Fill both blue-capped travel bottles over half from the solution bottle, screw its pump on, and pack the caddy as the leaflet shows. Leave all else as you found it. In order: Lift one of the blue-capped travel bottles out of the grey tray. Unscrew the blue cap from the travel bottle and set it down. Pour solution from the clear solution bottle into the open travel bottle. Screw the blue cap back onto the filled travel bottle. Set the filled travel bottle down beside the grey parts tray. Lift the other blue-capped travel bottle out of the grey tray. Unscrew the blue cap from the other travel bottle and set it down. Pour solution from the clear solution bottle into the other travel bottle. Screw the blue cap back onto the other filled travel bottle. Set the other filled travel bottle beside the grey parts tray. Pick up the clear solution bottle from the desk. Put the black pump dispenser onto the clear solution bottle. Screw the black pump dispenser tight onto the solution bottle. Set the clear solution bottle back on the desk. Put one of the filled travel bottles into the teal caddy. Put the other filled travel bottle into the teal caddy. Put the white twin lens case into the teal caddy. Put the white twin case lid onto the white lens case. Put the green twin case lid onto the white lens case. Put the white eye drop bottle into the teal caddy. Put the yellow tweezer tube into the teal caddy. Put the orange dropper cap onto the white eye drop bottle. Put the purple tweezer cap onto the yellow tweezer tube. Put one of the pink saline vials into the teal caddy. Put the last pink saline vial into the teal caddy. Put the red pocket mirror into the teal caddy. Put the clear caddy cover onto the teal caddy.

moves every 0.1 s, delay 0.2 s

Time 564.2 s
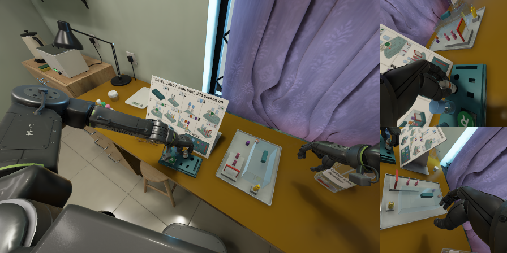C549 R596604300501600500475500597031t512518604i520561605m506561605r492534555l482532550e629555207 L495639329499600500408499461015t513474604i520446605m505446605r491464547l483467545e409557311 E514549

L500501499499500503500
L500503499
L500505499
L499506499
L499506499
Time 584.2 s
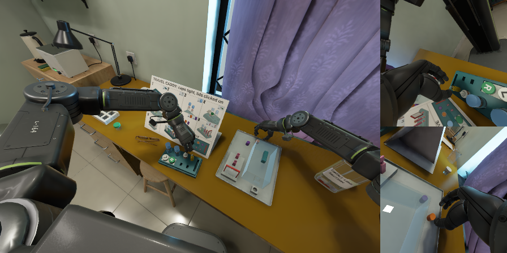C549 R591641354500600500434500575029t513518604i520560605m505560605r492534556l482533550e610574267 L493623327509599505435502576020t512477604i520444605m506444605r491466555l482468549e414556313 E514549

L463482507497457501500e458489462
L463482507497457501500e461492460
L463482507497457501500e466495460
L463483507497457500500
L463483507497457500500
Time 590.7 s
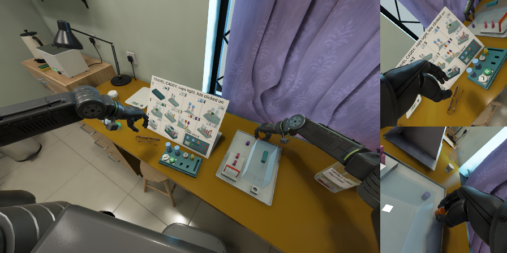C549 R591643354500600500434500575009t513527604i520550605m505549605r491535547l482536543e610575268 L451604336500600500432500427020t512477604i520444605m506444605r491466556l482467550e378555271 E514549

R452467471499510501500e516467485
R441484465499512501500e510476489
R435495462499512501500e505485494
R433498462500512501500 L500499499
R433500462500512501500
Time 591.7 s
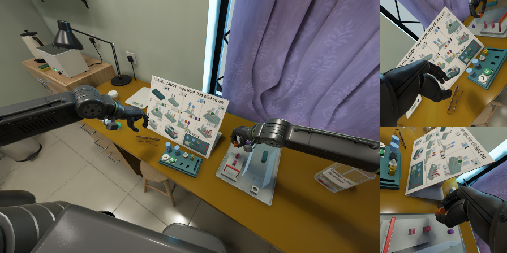C549 R547623330501600500460501592009t512527604i520550605m505549605r491535547l482536543e615561265 L451604337500600500431500427020t512477604i520444605m506444605r491466556l482467550e378555271 E514549

R425499501500512501500e439512549
R425499504500512501500e431499548 L500499499500499500500
R427499505500512500500e426484544
R434500505501511500500e426476536
R453508503501508500500e444486522
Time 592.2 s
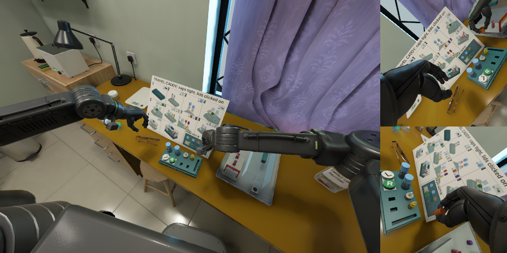C549 R511623327500600499481501598009t512527604i520550605m505549605r491535547l482536543e586564289 L451604336500600500432500427020t512477604i520444605m506444605r491466556l482467550e379555271 E514549

R473516501501505500500e466501510
R491515500e485507503
Re494505501
R501501499
hold
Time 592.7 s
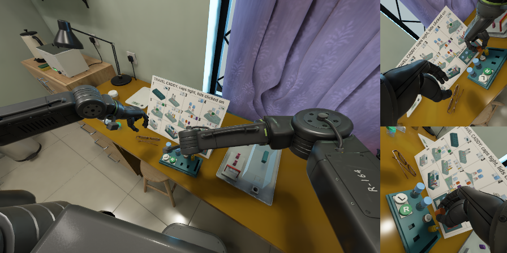C549 R496628329500600499491501600009t512527604i520550605m505549605r491535547l482536543e571562295 L452604336500600500432500426020t512477604i520444605m506444605r491466556l482467550e379555271 E514549

hold
hold
hold
hold
R501505499502500502500
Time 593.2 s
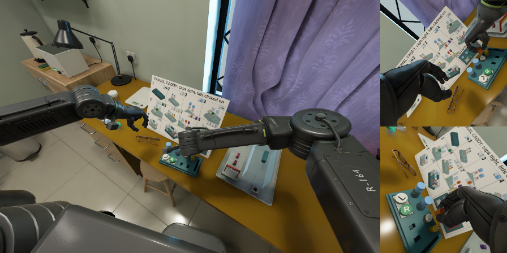C549 R496628329500600500491500600009t512527604i520550605m505549605r491535547l482536543e571562295 L452603336500600500432500427020t512477604i520444605m506444605r491466556l482467550e379555271 E514549

R502510499504501503500
R502516499504501503500
R502518499502500502500
R501514499
hold
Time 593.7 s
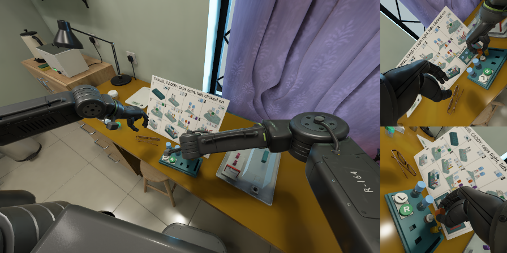C549 R496631329498600503491497600009t512527604i520550605m505549605r491535547l482536543e571565294 L452603336500600500432500427020t512477604i520444605m506444605r491466556l482467550e379555271 E514549

hold
hold
hold
hold
hold
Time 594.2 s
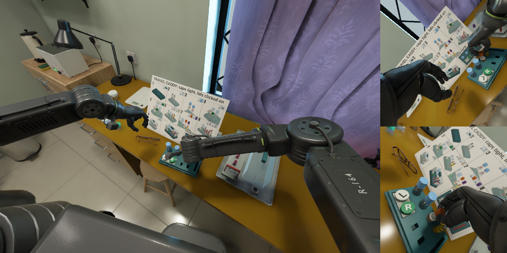C549 R496635329497600503491496600009t512527604i520550605m505549605r491535547l482536543e571567294 L451603336500600500432500427020t512477604i520444605m506444605r491466556l482467550e379555271 E514549

hold
hold
R501500499502500499500
R502500499503501499500
hold
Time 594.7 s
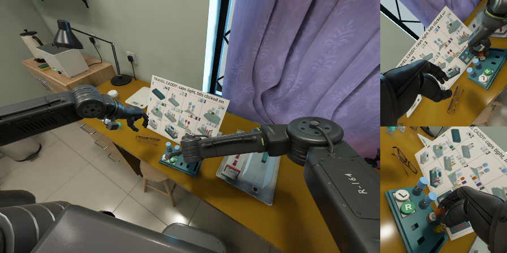C549 R496635329497600503491496600009t512527604i520550605m505549605r491535547l482536543e571567294 L451603336500600500432500427020t512477604i520444605m506444605r491466556l482467550e379555271 E514549

R501500498
R500502499
R500504499
R501506499
R501507499
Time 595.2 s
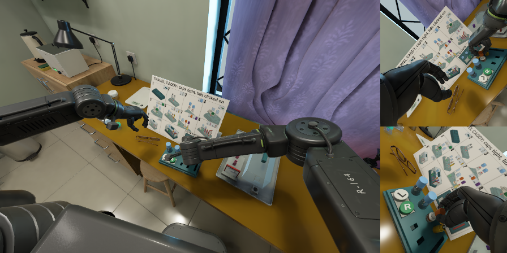C549 R496635329498600506492494599009t512527604i520550605m505549605r491535547l482536543e571568294 L451603336500600500432500427020t512477604i520444605m506444605r491466556l482467550e379555271 E514549

R501507499e498501500
R501506499
R500506499
R500506498
R500506499
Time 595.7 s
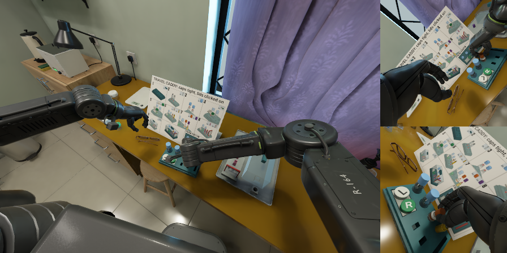C549 R496638329498600506492494599009t512527604i520550605m505549605r491535547l482536543e570569294 L451604336500600500432500427020t512477604i520444605m506444605r491466556l482467550e379555271 E514549

R501506499
R501508499
R501510499
R501510499
hold
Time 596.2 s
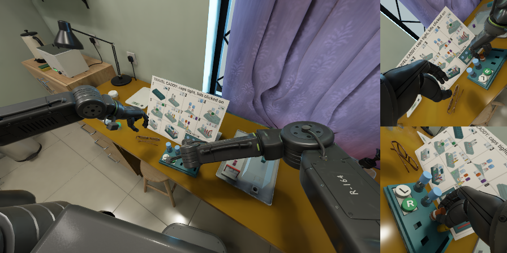C549 R496641330498600506492494599009t512527604i520549605m505548605r491535547l482536543e570571294 L452604337500600500432500427020t512477604i520444605m506444605r491466556l482467550e379555272 E514549

hold
R501499499
hold
hold
hold
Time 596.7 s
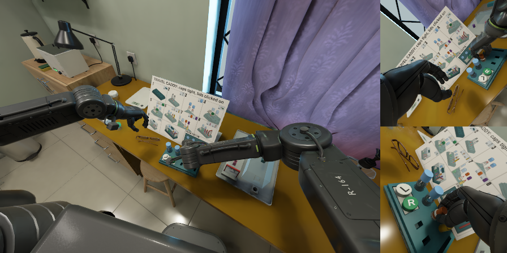C549 R496642330498600506492494599009t513527604i520549605m505548604r491535547l482536543e570572294 L452604337500600500432500427020t512477604i520444605m506444605r491466556l482467550e379555272 E514549

hold
R501501499
hold
hold
hold
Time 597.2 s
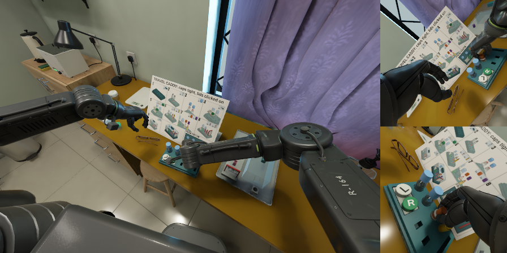C549 R496641329498600506492494599009t513527604i520549605m505548604r491535547l482536543e570572294 L452604337500600500432500427020t512477604i520444605m506444605r491466556l482467550e379555271 E514549

hold
hold
R501499499
hold
hold
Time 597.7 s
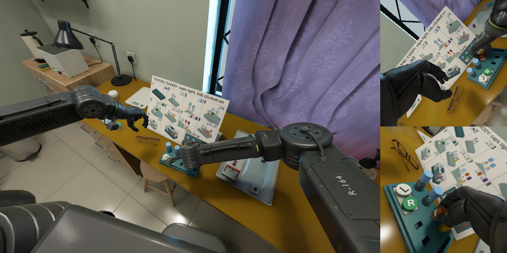C549 R496641329498600506492494599009t513527604i520549605m505548604r491535547l482536543e570572294 L452604337500600500432500427020t512477604i520444605m506444605r491466556l482467550e379555272 E514549

hold
Rt500512496i499493498m500495498
Rt500502500i500499500m500499500
R500500499t500499500i500501500m500501500
Rt500499500i500502500m500502500
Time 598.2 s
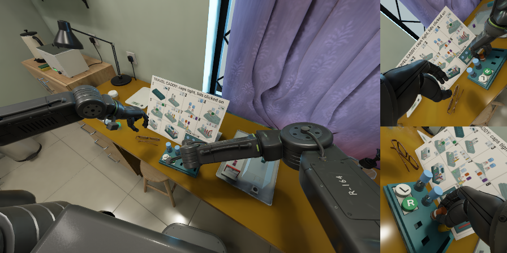C549 R496641329498600506492494599010t512526604i520550605m505548605r491535547l482536543e570572293 L452604337500600500432500427020t512477604i520444605m506444605r491466556l482467550e379555271 E514549

Rt500499500i500502500m500502500
Rt500498500i500503500m500503500
Rt500493500i500507500m500509500r500500501l500499502
R501497499i500507500r500499503l500499503
R501486499t500496500r500499506l500499503
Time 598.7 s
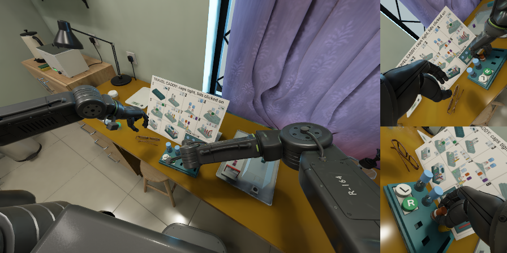C549 R496641329498600506492494599015t512524604i520552605m505551605r491535547l482536543e570572293 L452604336500600500432500427020t512477604i520444605m506444605r491466556l482467550e379555271 E514549

R505475498t500499500l501498504
R519470495500501499500i500501500m501501500l501499504
R537473493499502499500r500500502l500500502e534476494 L501498498
R555482490499503500500r500500502l500500501e548479486
R566490490498504500500l500500501e557484478
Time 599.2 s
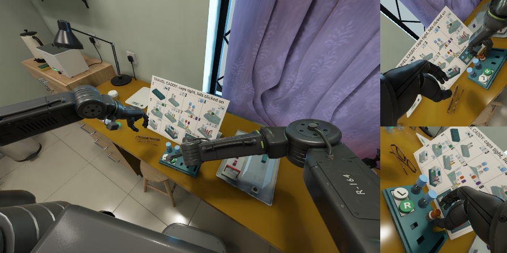C549 R500633328498600506492494600029t512518604i520560605m505560605r491534553l482533548e576566293 L452604336500600500432500427020t512477604i520444605m506444605r491466556l482467550e379555271 E514549

R572496491498505499500l501499502e558488472
R573498496498505499500r500500501l500500501e554489468
R572499505498505499500e548487467
R570499516498505499500e541487468
R567499526498505499500l501500500e531488473
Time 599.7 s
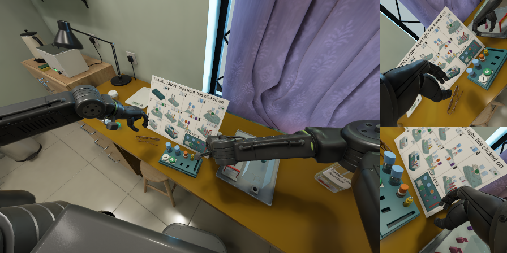C549 R528630326499600504498496600029t512518604i520560605m506560605r491534555l482533550e600560281 L451603336500600500432500427020t512477604i520444605m506444605r491466556l482467550e378555271 E514549

R565499532499505500500e525490476
R563498536499505500500e518490482
R563498537499505499500e512492487
R560498536499505499500e507493493
R555498533499504499500
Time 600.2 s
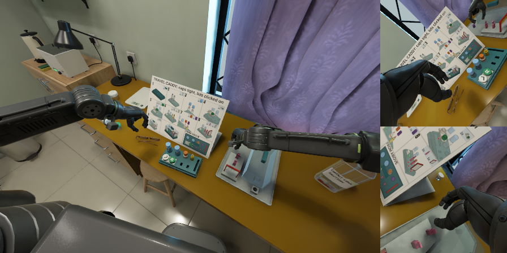C549 R554630337499600501505499600029t512518604i520560605m506560605r491534555l482533550e610556272 L451603336500600500432500427020t512477604i520444605m506444605r491466556l482467550e378555271 E514549

R543503525500504500500
R531507517
R517507509
hold
hold
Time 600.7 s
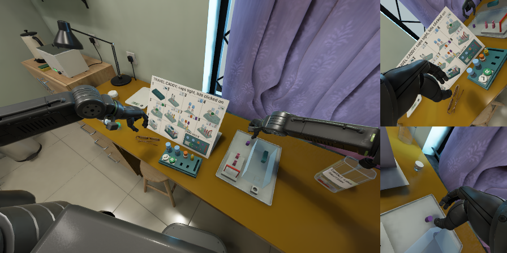C549 R576631351500600500511500599029t512518604i520560605m506560605r491534555l482533550e612554270 L451603336500600500432500427020t512477604i520444605m506444605r491466556l482467550e378555271 E514549

hold
hold
hold
hold
hold
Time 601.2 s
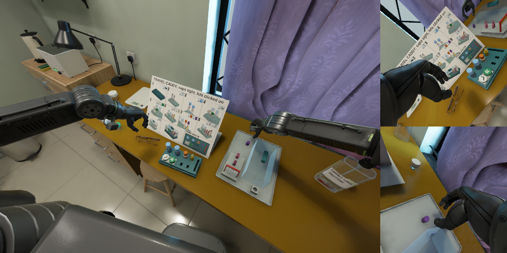C549 R578631352500600500511500599029t512518604i520560605m506560605r491534555l482533550e612555270 L451603336500600500432500427020t512477604i520444605m506444605r491466556l482467550e378555271 E514549

hold
R500510498
R500521497500501499500
R500528497
R500528498
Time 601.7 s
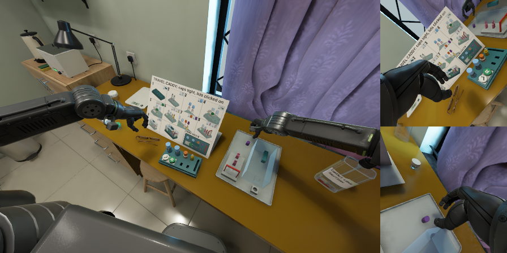C549 R578632352500600500511500599029t512518604i520560605m506560605r491534555l482533550e612556270 L451603336500600500432500427020t512477604i520444605m506444605r491466556l482467550e378555271 E514549

R500528499500500500500e492515507
R501527499
R500527498
R500524498
R501516499
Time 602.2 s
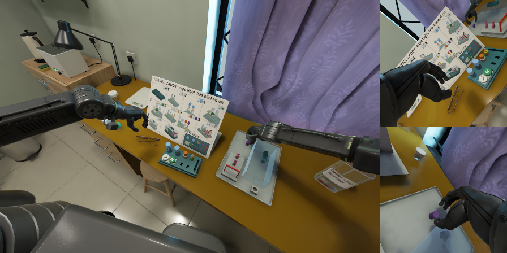C549 R578645351501600500512500599029t512518604i520560605m506560605r491534555l482533550e609563272 L451603336500600500432500427020t512477604i520444605m506444605r491466556l482467550e378555271 E514549

hold
hold
hold
hold
Rt500504500i500496500m500496500
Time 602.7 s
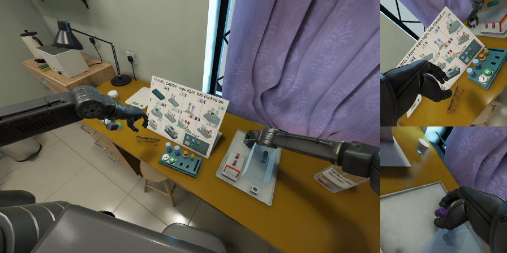C549 R578652351501600500512500599029t512518604i520560605m506560605r491534555l482533550e608567273 L451604336500600500432500427020t512477604i520444605m506444605r491466556l482467550e378555271 E514549

Rt500505500i500495500
Ri500495500m500496500
Rt500504500i500495500m500496500
Rt500504500i500495500m500496500
Ri500495500m500496500
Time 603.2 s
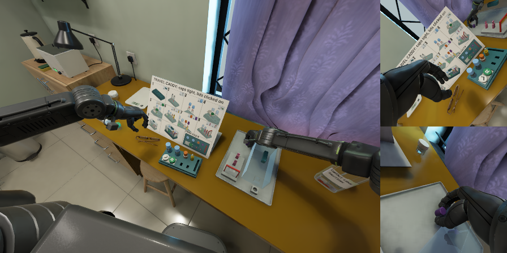C549 R578652351501600500512500599020t512523604i520555605m506556605r491534555l482533550e608567273 L451604336500600500432500427020t512477604i520444605m506444605r491466556l482467550e378555271 E514549

Rt500504500i500495500m500496500
Rt500499500m500496500
Rt500502499i499498499m500499499
Rt501512497i498495498m499496498r500500499l500500499
Rt502521493i498492497m499494497r500500497l500500498
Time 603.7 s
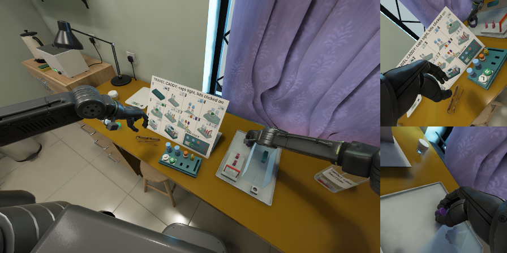C549 R578652351501600500512500599013t512524605i521549606m506551605r491534555l482533550e608567273 L451604336500600500432500427020t512477604i520444605m506444605r491466556l482467550e378555271 E514549

Rt503523491i498490496m499492496
Ri498488496m500490496l501500498
Rt502520492i498488495r500500498l501500498
Ri498487495r500500498
Rr500500498l500500498
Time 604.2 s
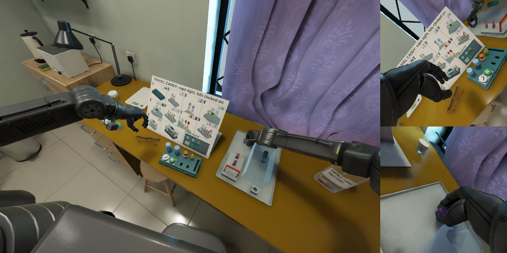C549 R578652351501600500512500599009t513528604i520549606m505551605r491534553l482533548e608567273 L451604336500600500432500427020t512477604i520444605m506444605r491466556l482467550e378555271 E514549

hold
Ri496489495m499489495r500500498l500500498
hold
hold
Rt503520492m499490495r500501498l500501499
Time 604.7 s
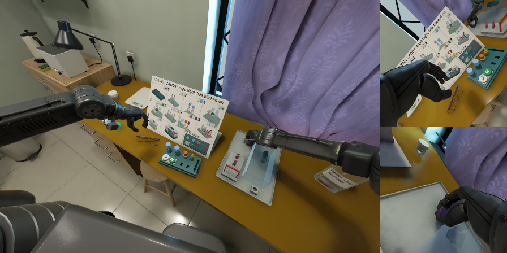C549 R578652351501600500512500599009t512528604i521548605m506551605r492534550l482533545e608567273 L451604336500600500432500427020t512477604i520444605m506444605r491466556l482467550e378555271 E514549

hold
R500498499
R500487499 L501499499500501500500
R500472499
R498454497e510471494 L500499499
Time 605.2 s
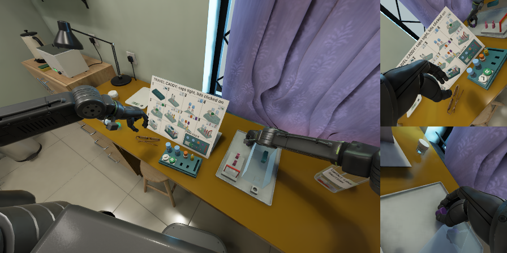C549 R578652351501600500512500599009t513528604i519549605m504550605r492535548l482534544e608567273 L451604336500600500432500427020t512477604i520444605m506444605r491466556l482467550e378555271 E514549

R494443494e510465494
R479449483e508469494
R462464471t501520492r500501499l500501499
R448481462
R442491458
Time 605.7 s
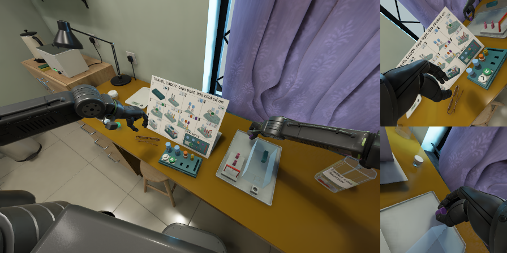C549 R575633349501600500512500599009t513528604i519549605m504550605r492535548l482534543e612556270 L451603336500600500432500427020t512477604i520444605m506444605r491466556l482467550e378555271 E514549

R439496456e489503513
R438497457e483503519
R436498461e474506526
R433498467e463501534
R430497479e446488542 Le500500501
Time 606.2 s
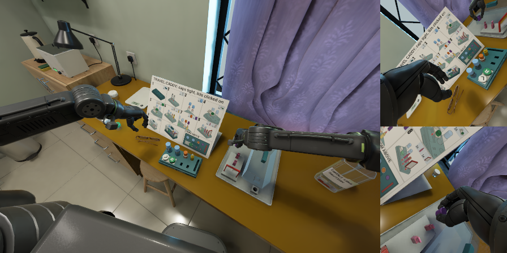C549 R551628332501600500512499599009t512528604i519549605m504550605r492536547l482535543e609555273 L451603336500600500432500427020t512477604i520444605m506444605r491466556l482467550e378555271 E514549

R428497491e432475544
R430496500e428477538
R434496504e435490528
R446499504e450502518
R461503503500499501500e464508511
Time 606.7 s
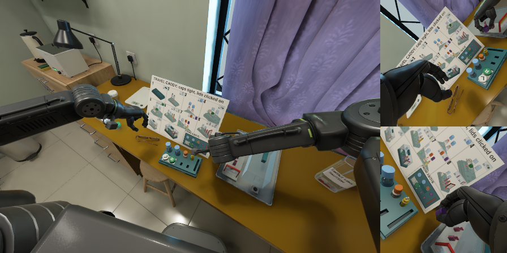C549 R520627324501600500512500599009t512528604i519549605m504550605r492536547l482535543e585550290 L451603336500600500432500427020t512477604i520444605m506444605r491466556l482467550e379555271 E514549

R478503502t500520493e478506506 L502499499
Le500498501
R498500499
hold
hold
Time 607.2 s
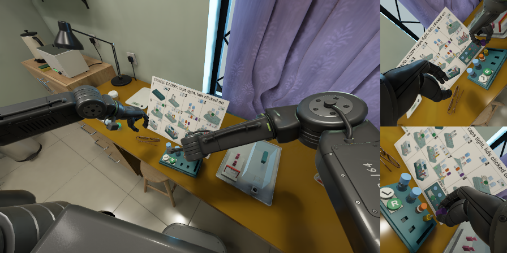C549 R504629326501600500512500599009t511528604i519549605m504550605r492536547l482535543e570552295 L452604337500600500431500427020t512477604i520444605m506444605r491466556l482467550e379555271 E514549

Rt503521492i499490497
hold
R501500499
R502500499
hold
